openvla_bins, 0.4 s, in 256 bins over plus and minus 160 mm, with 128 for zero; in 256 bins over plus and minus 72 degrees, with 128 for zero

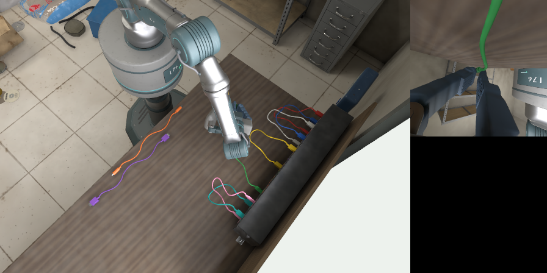R 123 -123 1145, 8 -65 76, -98 -19 -6, 7. Base. Camera 1067, 1 -38 -92

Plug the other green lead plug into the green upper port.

146 137 80 128 139 155 23 128 128 128
